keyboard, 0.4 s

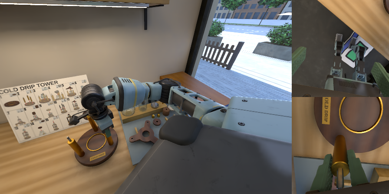R -181 426 281, 0 100 0, -66 0 75, 24. L -278 153 -61, 0 100 0, 64 0 77, 110. Base. Head -50 38. Camera 557, 0 62 79, 100 0 0

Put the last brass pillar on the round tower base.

R> f1 q26 z11
